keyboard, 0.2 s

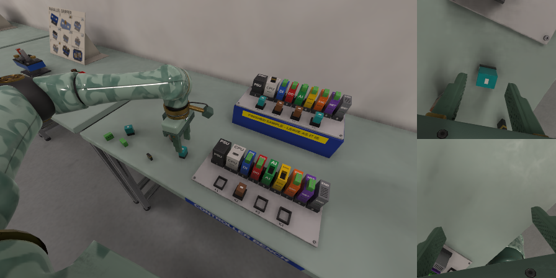R 573 231 88, 0 100 0, 40 0 -92, 110. L -83 411 373, 1 100 -1, -35 -1 -94, 50. Base. Head 22 47. Camera 482, 0 73 69, 100 0 0

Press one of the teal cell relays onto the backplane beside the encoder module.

L> a4 f5 w1
